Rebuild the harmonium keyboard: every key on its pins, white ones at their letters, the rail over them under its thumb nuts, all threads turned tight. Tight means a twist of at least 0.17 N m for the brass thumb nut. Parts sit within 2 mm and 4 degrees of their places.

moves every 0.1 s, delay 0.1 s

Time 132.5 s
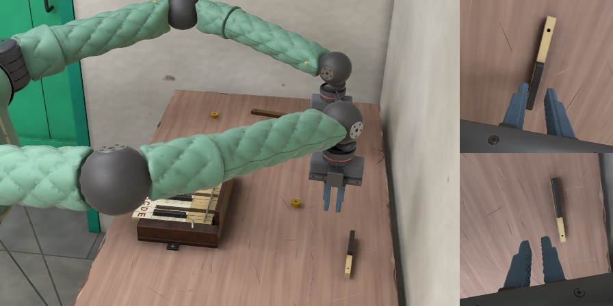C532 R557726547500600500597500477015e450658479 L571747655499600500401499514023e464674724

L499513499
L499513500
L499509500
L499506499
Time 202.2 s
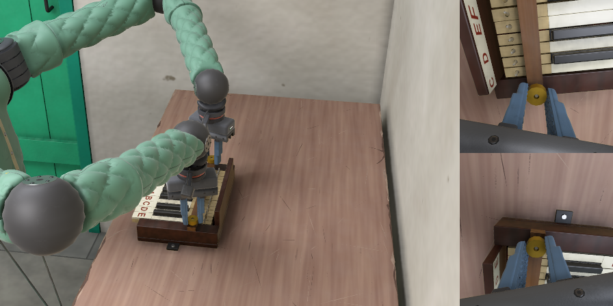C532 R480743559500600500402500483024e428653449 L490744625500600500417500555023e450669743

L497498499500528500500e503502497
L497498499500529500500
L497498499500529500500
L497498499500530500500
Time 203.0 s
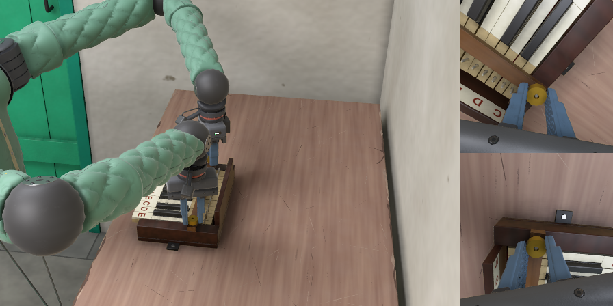C532 R480743559500600500402500483024e428653449 L490744624500600500481500598023e450670743

L497498499500529500500
L497498500500529500500
L497498500500528500500e503503497
L499498499500492500500
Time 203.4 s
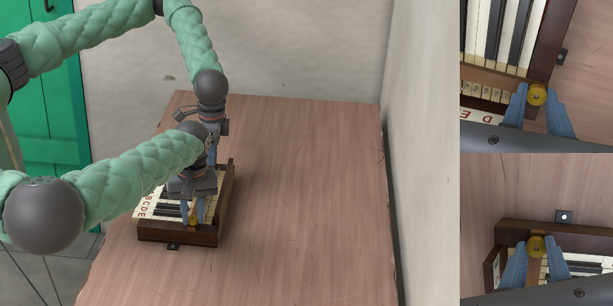C532 R480743559500600500402500483024e428653449 L490744624500600500520500598024e450671743

hold
hold
hold
hold
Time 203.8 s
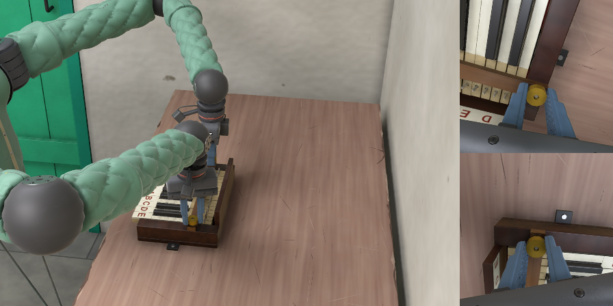C532 R480743559500600500402500483024e428653449 L490744624500600500508500600024e450671743

L499498499500508500500
L499498499500515500500
L500498499500512500500
hold
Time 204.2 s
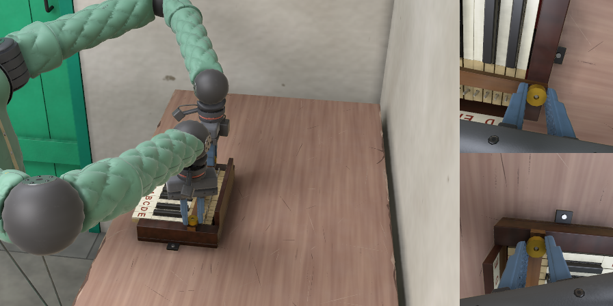C532 R480743559500600500402500483024e428653449 L490744624500600500521500598024e450672743

hold
L499499499500500500500
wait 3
R499499499500500500510 L499499499500500500510
hold
hold
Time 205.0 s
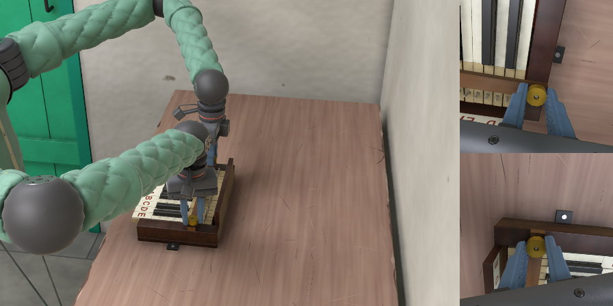C532 R480743559500600500402500483028e428653449 L490744624500600500521500598032e451672743

hold
R498498500 L499497500
R498492500 L499492500500501499500
R498485499500500500526 L498484500500502499526
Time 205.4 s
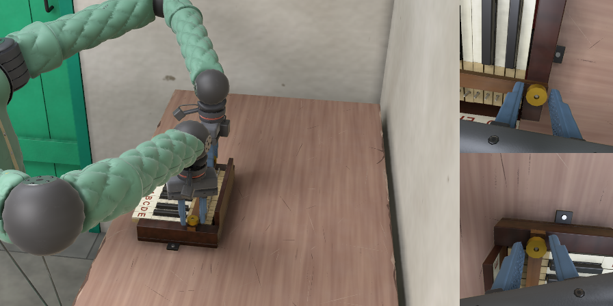C532 R480743559500600500402500483034e428653449 L490743624500600500522500598034e450672743

R495476497 L496476502
R492469495 L493469504
R490463494 L491464506e494487503
R490461494 L491461507501500500500e494485503
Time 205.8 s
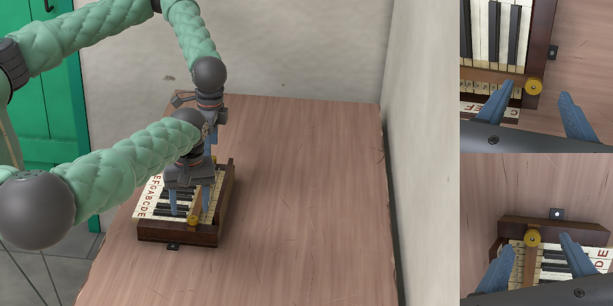C532 R477732557500600500402500483060e424648446 L488732626500600500523500597060e447667745

R491461495 L492460506e495487502
R493462496 L494461504e497489500
R495465497 L496465502e498488499
R497469497 L497469501e500489496
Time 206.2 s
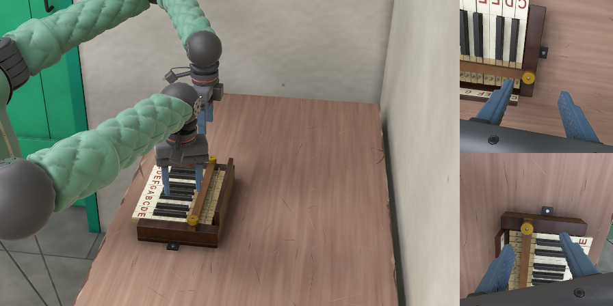C532 R475716556500600500402500483060e419642444 L486717628500600500523500597060e444661747

R498477498 L498477500e501492496
R499485499 L499485500
R499492500 L499492499
L499496499
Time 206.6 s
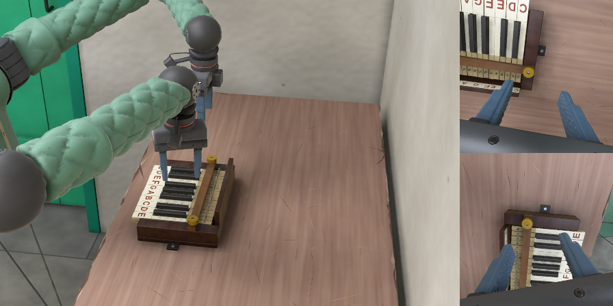C532 R475710556500600500402500483060e417639444 L486710629500600500523500597060e443659747

hold
hold
hold
hold
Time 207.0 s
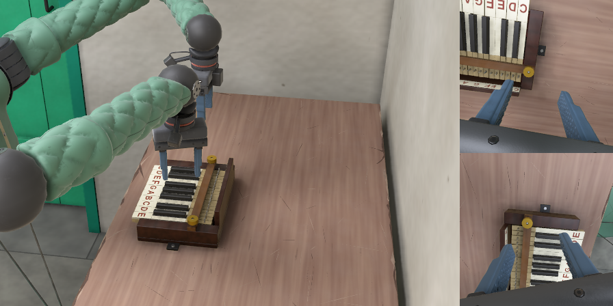C532 R474710556500600500402500483060e417639444 L486710629500600500523500597060e443659747

hold
hold
hold
